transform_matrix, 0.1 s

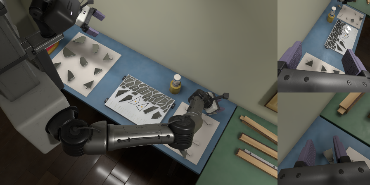R 707 -409 65, 65 -39 -66, -50 -86 2, 43. L 440 204 341, 49 -66 -57, -81 -59 0, 94. Base. Camera 11 -609 1323, 30 37 -88, 76 -65 -1
right matrix: 0.573 -0.502 0.647 0.707 -0.319 -0.865 -0.388 -0.409 0.754 0.016 -0.656 0.065; gripper: 0.043
left matrix: 0.336 -0.805 0.488 0.440 -0.463 -0.593 -0.659 0.204 0.820 -0.004 -0.572 0.341; gripper: 0.094
base: 0.000 0.000 0.000

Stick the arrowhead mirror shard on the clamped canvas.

right matrix: 0.573 -0.502 0.647 0.707 -0.319 -0.865 -0.388 -0.409 0.754 0.016 -0.656 0.051
left matrix: 0.336 -0.806 0.488 0.440 -0.463 -0.592 -0.659 0.204 0.820 -0.004 -0.572 0.341
